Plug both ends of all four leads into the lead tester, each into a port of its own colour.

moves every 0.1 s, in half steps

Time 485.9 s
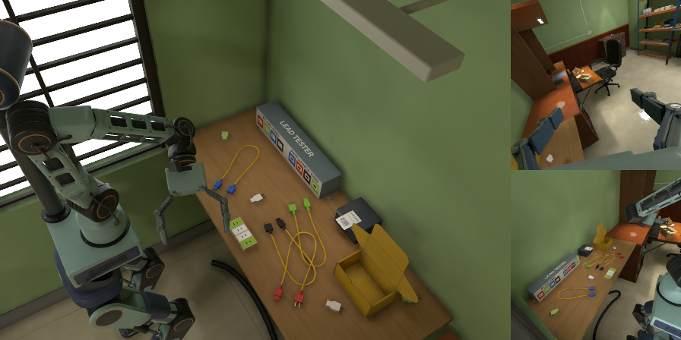C549 R472735401522538410403503478138e387669427

hold
B502498500
B506491500
B512483500
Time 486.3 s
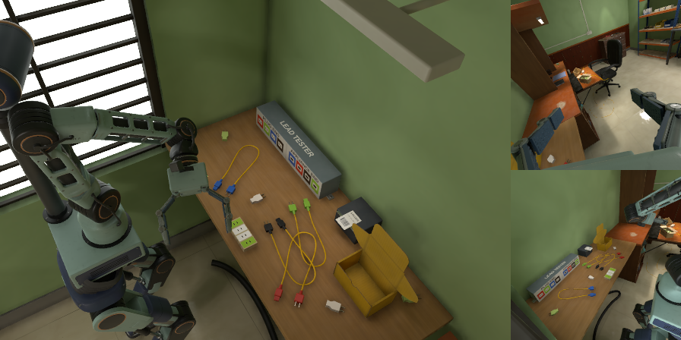C549 R474735400522538410403504478138e389669426

B517476500
B521472500
B522470500
B520472500
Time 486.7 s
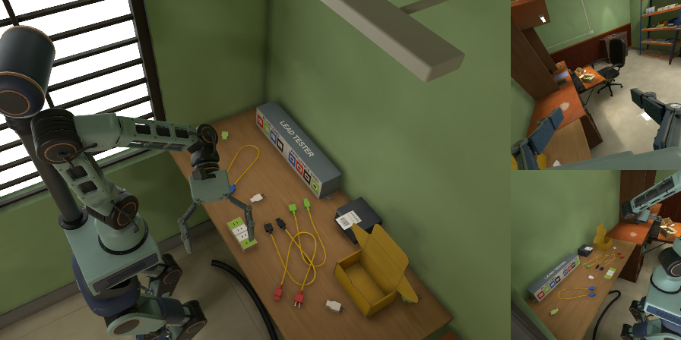C549 R489735394522538410403504478138e402669421

B517477499
B512484499
B506492500
hold
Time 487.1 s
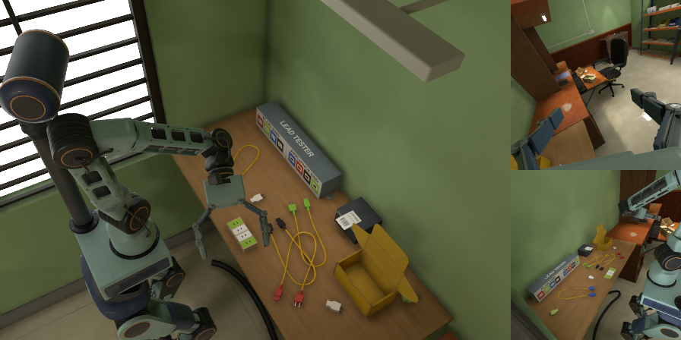C549 R496735391522538410402503478138e411669418

hold
hold
hold
hold
hold
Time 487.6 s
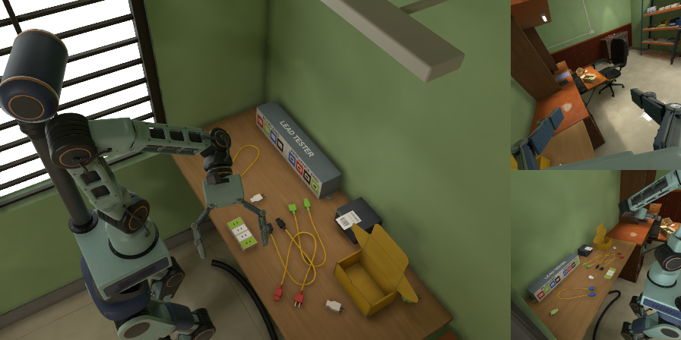C549 R495735392522538410403504478138e411669418

R497504508502502498460
R495508517503506494460
R491516533508512491460
R488526549512518486460
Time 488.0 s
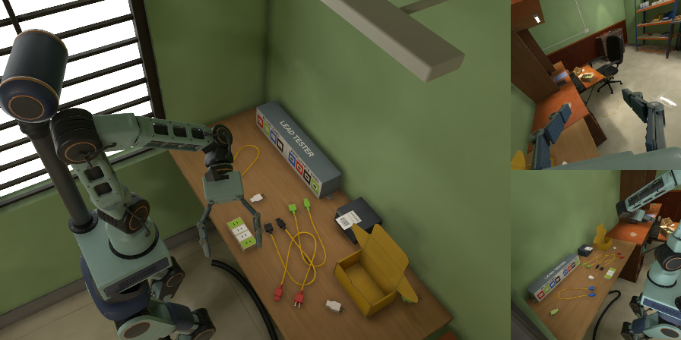C549 R494738397518541411402510485105e413669421

R485534565520526477460
R486542577525536472460
R487546581527542468461
R488548583528546464500
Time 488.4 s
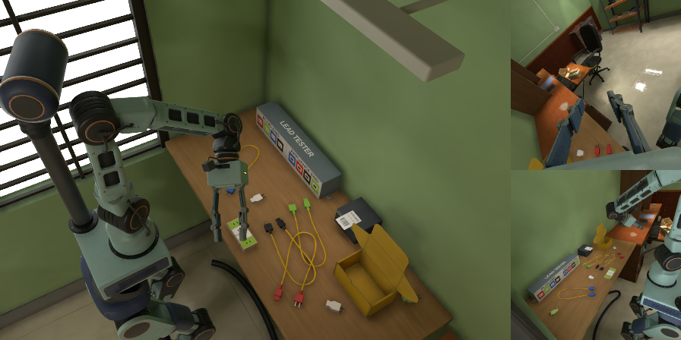C549 R491747414505554416407532515047e420667433

R491548582530548462500
R493546578530550462500
R494544574530554462500
R494544572529556460500
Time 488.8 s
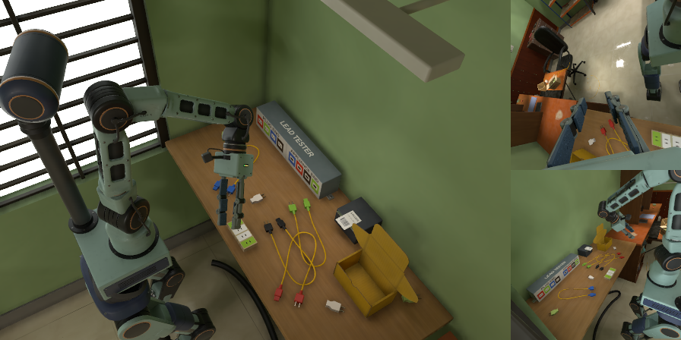C549 R490757431492571430433549556044e425668443

R497544570526556462500
R497542570526558462500
R497542570526560462500
R497542568525562461500
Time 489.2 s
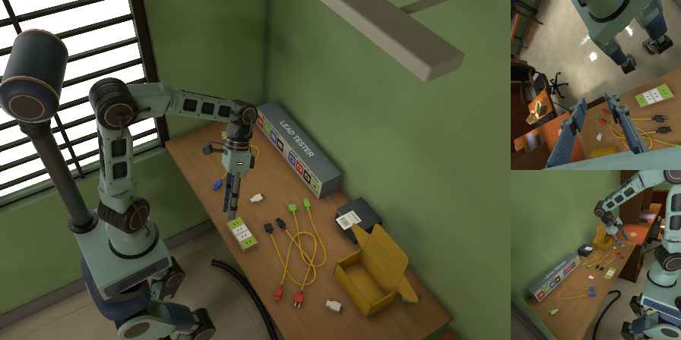C549 R489766446488585449480549585044e427668446

R499542569522564463500
R501542569520566463500
R499542569518568464500
R497544570518568466500
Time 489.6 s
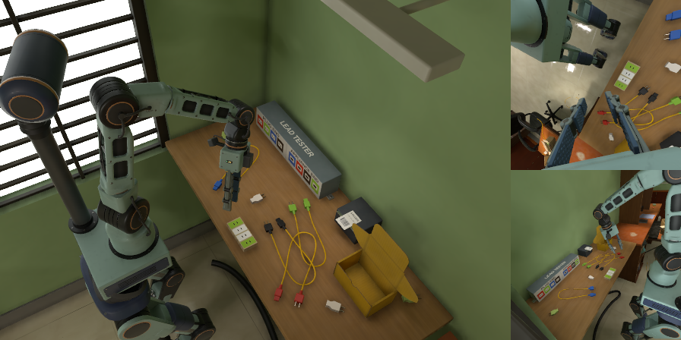C549 R489776462492594466537534586044e427669447

R498546573517570468500
R500544573515572472500
R500546575514574474500
R498548577512574476500e503508541
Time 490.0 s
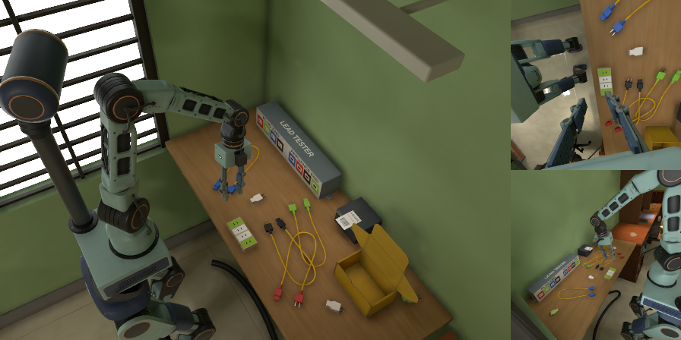C549 R489786478497598479582514555044e428669452

R498548577509574479500
R497552581509574483500
R496556585510576487500
R494560586508576489500
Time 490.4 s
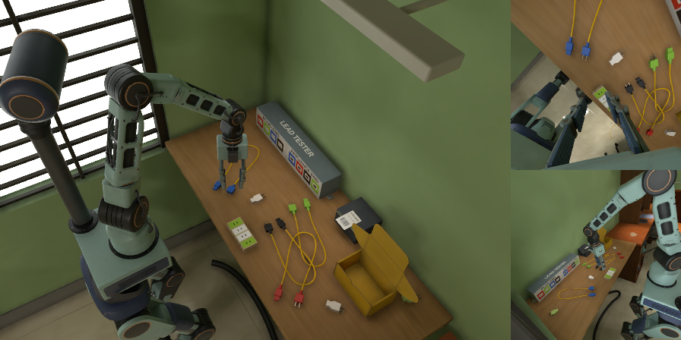C549 R488798496499599486600501502044e430674467

R493564592507574493500
R493570594507568497500
R491570582504552499500
R491570569504536499500
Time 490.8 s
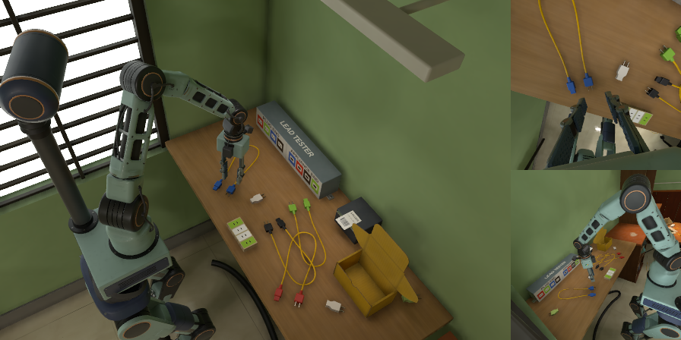C549 R486813515496599489591499458044e433684486

R492564547504518501500
R494558525502506500500
R498540510
R498524502
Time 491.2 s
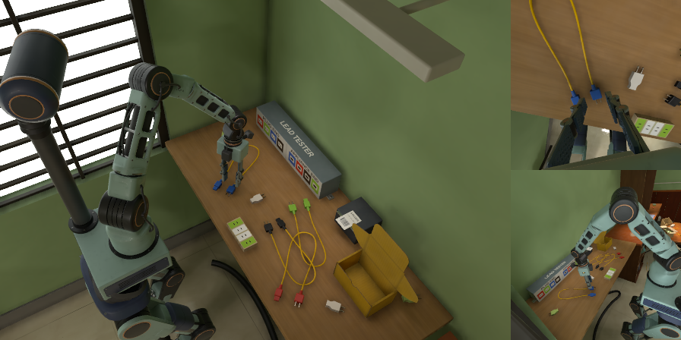C549 R485824520495599490588500453044e436692495

R500512500
hold
hold
hold
R500506498
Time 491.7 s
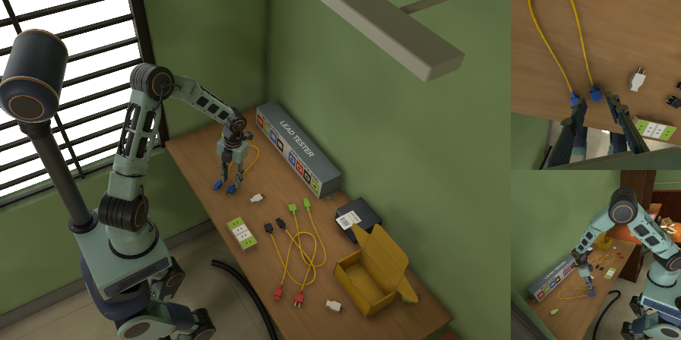C549 R485825520495599491588500453044e437692495

R500512498500498500500
R500518498
R500520498500498500500
R500518500500496500500
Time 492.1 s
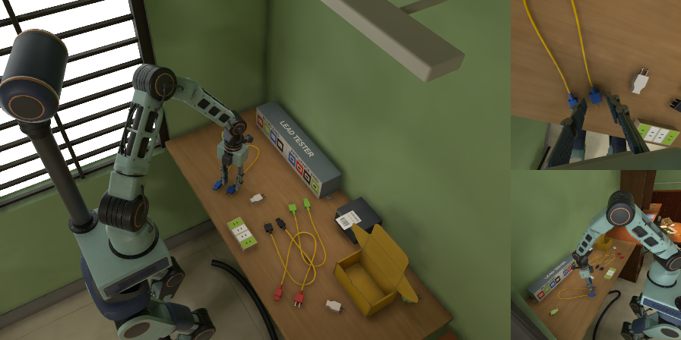C549 R486829520495599490589500455044e438694497

R500514500
R500508500
hold
R500500500
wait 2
R500500500502500500500
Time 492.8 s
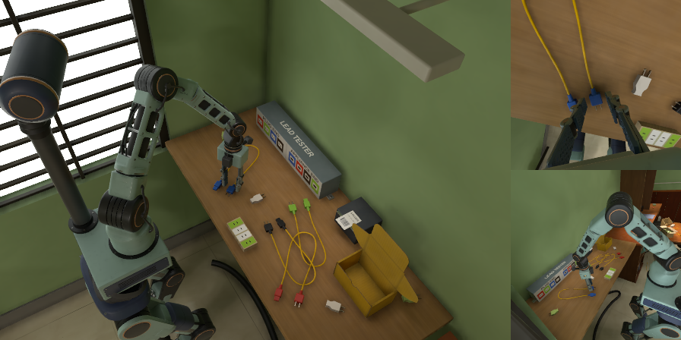C549 R486831520496599490589500455044e438695498

R500502500
R502506500
R500510500
R500510500
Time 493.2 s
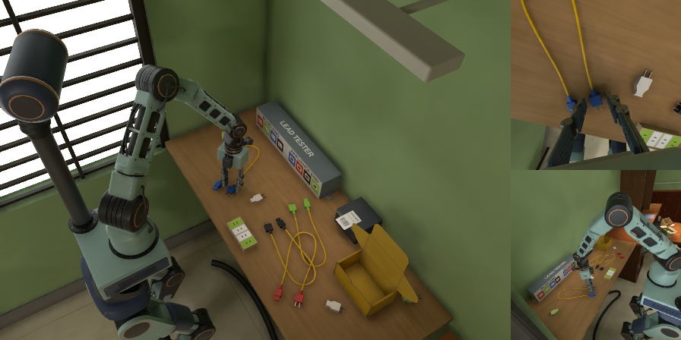C549 R486832520495600491589500455044e439695498

R500510500
R500512500
R500512500
R500512500
